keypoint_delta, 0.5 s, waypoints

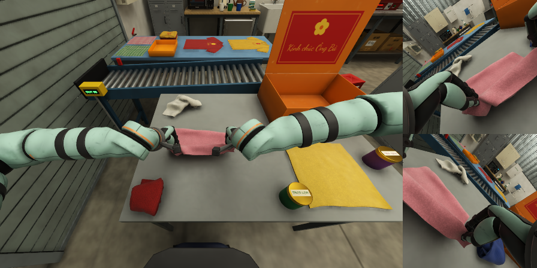R 99 405 284, 0 100 5, 0 -5 100, 0, tips 11 30 104, 18 42 105, 4 44 107. L -91 400 284, 22 97 6, 0 6 -100, 0, tips 13 -31 105, 18 -41 105, 4 -42 106. Base. Head 0 36. Camera 476, 0 77 64, 100 0 0

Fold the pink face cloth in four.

R500520475501500503501501494t508540475i498476484m501482489 L499519476500501498500501498t506458473i496528483m500514491 B500500500
